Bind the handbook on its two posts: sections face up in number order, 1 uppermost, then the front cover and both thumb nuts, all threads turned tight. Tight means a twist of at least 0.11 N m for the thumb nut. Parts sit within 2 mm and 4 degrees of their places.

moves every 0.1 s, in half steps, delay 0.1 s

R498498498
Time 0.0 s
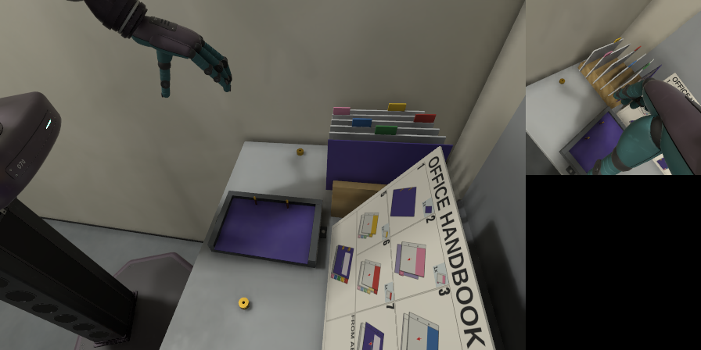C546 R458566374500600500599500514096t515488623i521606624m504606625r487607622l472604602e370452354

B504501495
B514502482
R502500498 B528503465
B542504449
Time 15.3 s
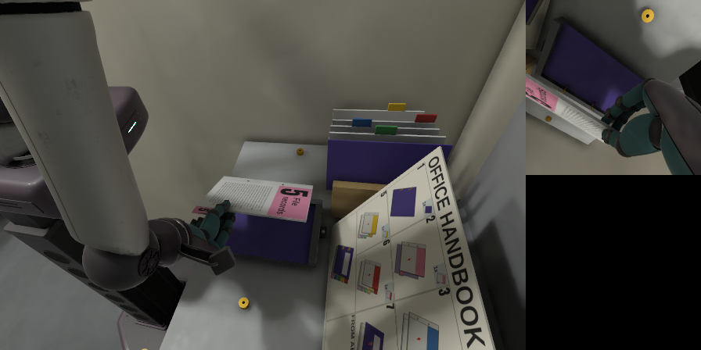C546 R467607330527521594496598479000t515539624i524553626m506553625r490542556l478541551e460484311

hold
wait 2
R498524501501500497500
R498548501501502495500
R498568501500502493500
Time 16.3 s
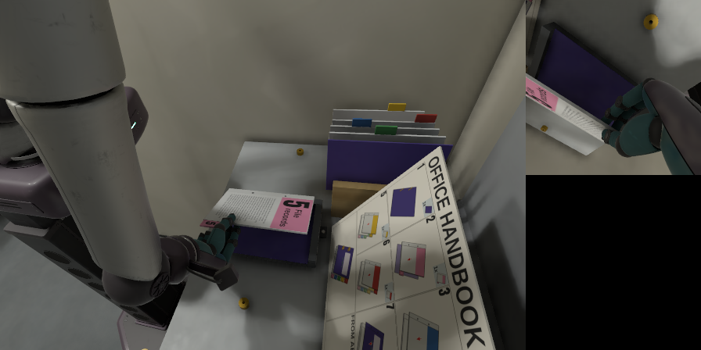C546 R468619330529520594499598480000t515539624i524553626m506553625r490542556l478541551e464495303

R499520498496500500500e508516498
R499516498493500500500e506508503
R498514497491500501500
R496510498492500502500
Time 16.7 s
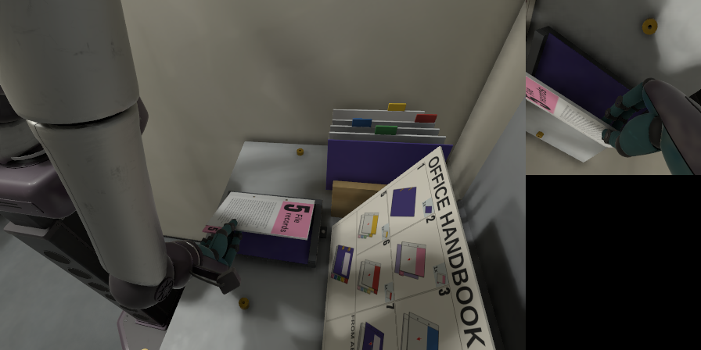C546 R468622330529522593499597477000t515539624i524553626m506553625r490542556l478541551e466499302

hold
hold
hold
hold
R497512495494500501500t500515495i497490497m500494497r500501500
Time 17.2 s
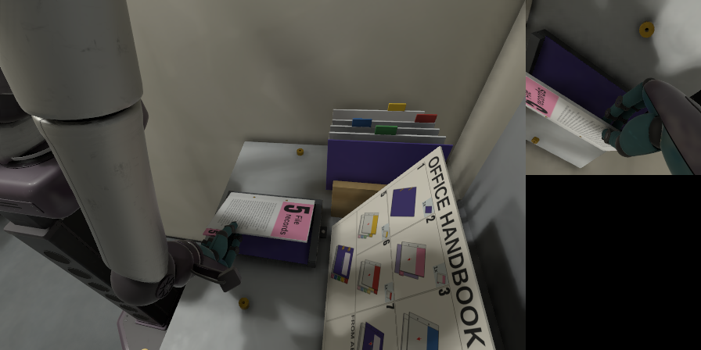C546 R467624329529525593498597475000t515539624i524553626m506553625r490542556l478541551e467499303

R497526490489500502500
R498538492483500503500
R500542496481500504500
R499540498479500503500
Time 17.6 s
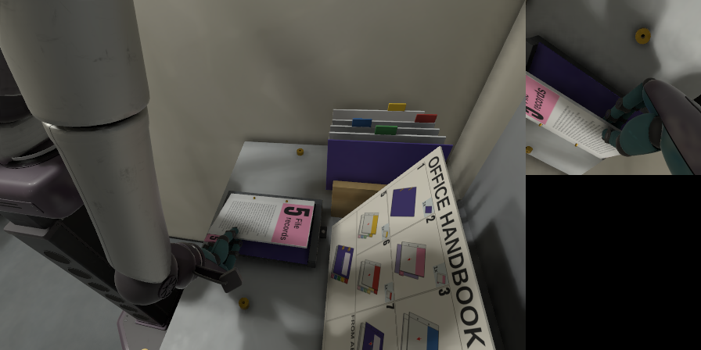C546 R467629328528532590497595468000t515539624i523553626m506553625r490543556l478541551e468501304

R497536499479500503500
R496528498480500505500
R497518499480500505500t500511496i499492497m499495497
R497506499478500506500t500503499i500497499m500498499
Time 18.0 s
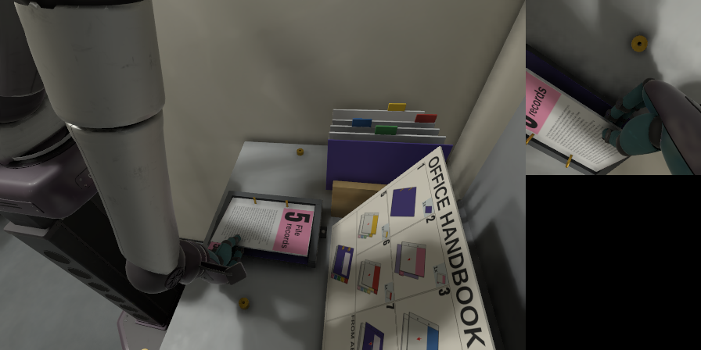C546 R467634328527541587495591459000t515540624i523554627m507554625r490543556l478541551e470503305

R496498500475500505500t500499500i500501500m500501500
R495494496472500507500t500497500i500503500m500503500
R494494494471500505500t500495500i500504499m500505499
R495496487471500505500t500491500i499513500m500508500r500498503l500499503
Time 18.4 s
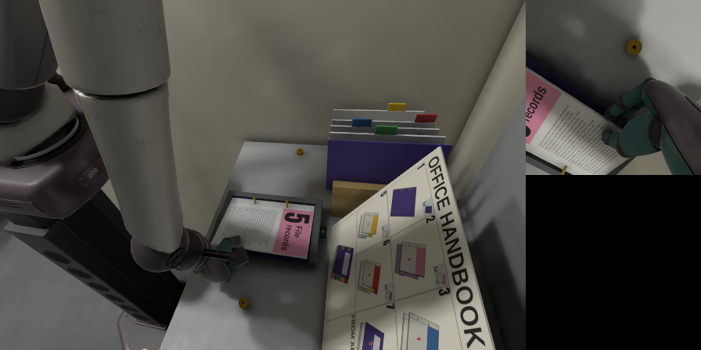C546 R467635327525555579492583445006t515536624i524557626m506557625r490543556l478541551e471498313

R494498485474500506500t500494500i500510498r500497504
R495498487480500505500t500497500i499505498r500499505l501498506
Ri500498499r500499503l501499503
Rt500501500i500496501m500499500
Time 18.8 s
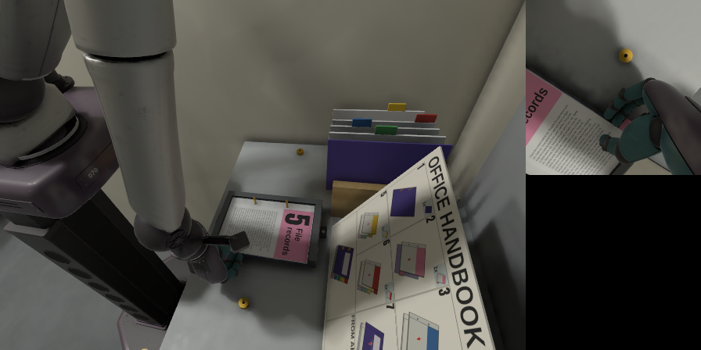C546 R466635325524565572490575435019t515531624i523566625m506564625r490541561l479539556e472496320

R499500498r500500502l500500502
Ri500498500m500499500r500500502
Rr500500502
Rr500500502l500500502
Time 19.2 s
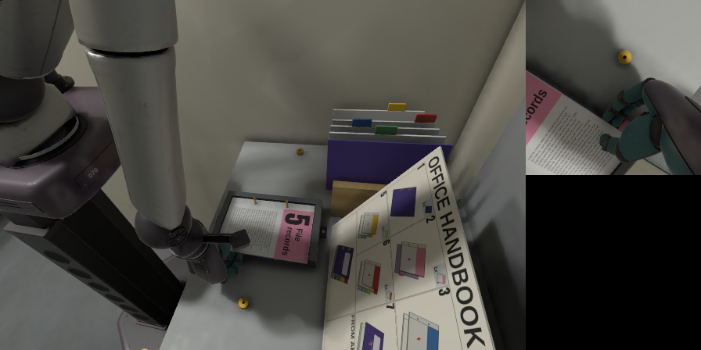C546 R466635325524566571489575435016t515531624i524562625m506563625r490540564l478539558e472496320

R498492501r500500502
R502454503499500503500r500500502
R509414508497500506500e439400526
R522398515492500514500e435386575
R534406522488500519500e449406631
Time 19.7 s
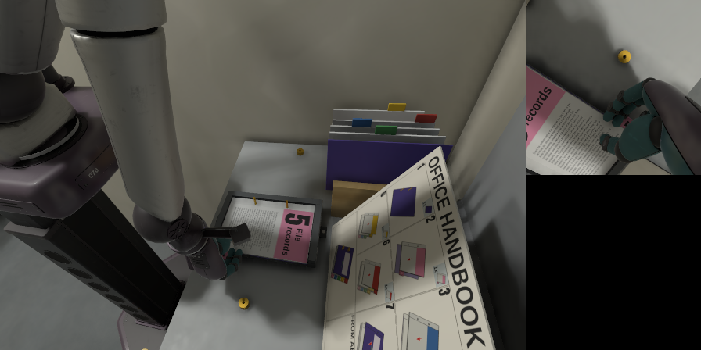C546 R467627325522567571488574434016t515531624i524562625m506563625r490540566l478539559e465484324

R544418528485500522500e460436669
R558420536484500523500e458454682
R568414546480500525500e446464673
R580410553477500525500e439474658
